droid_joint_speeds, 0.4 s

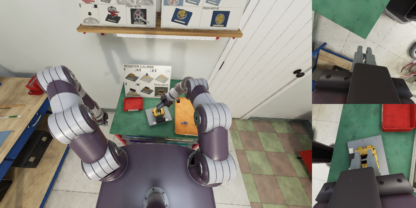R joints -7 55 38 54 50 54 -138, 481 5 150, -19 61 -77, 95 30 0, 18. L joints 35 35 34 103 -1 8 -105, 327 376 149, -1 0 -100, -95 -32 0, 10. Torso joints 919. Base. Camera 14 5 921, 54 2 -84, 4 -100 0

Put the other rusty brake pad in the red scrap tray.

[-0.38, -0.35, 0.05, 0.24, 0.23, -0.50, 0.66, 1.00, 0.00, 0.00, 0.00, 0.00, 0.00, 0.00, 0.00, 0.91, 0.000, 0.000, 0.000, 0.000]
